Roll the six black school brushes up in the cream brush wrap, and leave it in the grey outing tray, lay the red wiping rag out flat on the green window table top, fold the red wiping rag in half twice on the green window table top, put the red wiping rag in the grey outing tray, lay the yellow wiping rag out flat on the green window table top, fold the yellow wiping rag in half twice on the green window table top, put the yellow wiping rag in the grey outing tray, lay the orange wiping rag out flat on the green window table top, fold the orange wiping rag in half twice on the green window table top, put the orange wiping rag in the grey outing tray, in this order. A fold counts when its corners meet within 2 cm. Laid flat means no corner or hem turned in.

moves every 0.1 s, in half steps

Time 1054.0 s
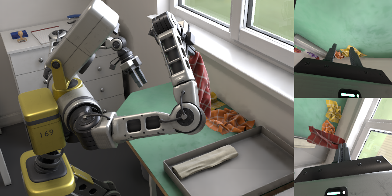C530 R531620538544567560513430570002e522634456 L483689610548582468537515592040e386642640

R464506564499490497500
R463506566499492497500
R464508564499492497500
R478504539
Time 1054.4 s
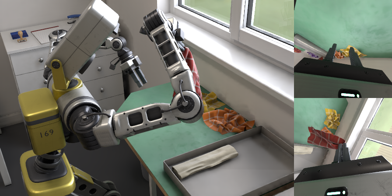C530 R523621551541567562507430571002e522631467 L483689610548582468537515592040e386642640

R493502514
hold
hold
hold
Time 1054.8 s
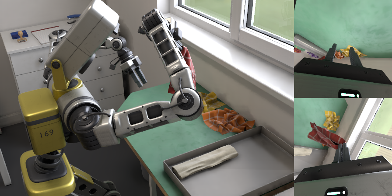C530 R522621553541567562506430571002e522631468 L484689610548582468537515592040e386642640

hold
hold
hold
hold
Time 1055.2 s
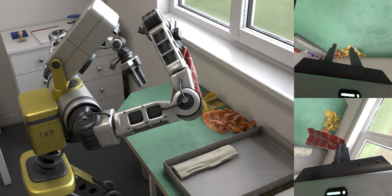C530 R522621553541567562506430571002e522631468 L483689610548582468537515592040e386642640

hold
hold
hold
hold
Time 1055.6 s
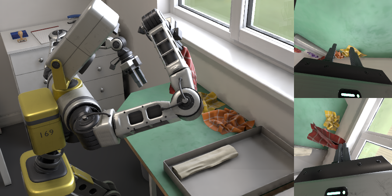C530 R522621553541567562506430571002e522631468 L483689610548582468537515592040e386642640

hold
hold
hold
hold
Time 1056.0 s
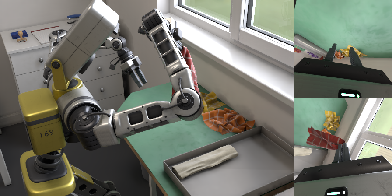C530 R522621553541567562506430571002e522631468 L483689610548582468537515592040e386642640

hold
hold
hold
hold
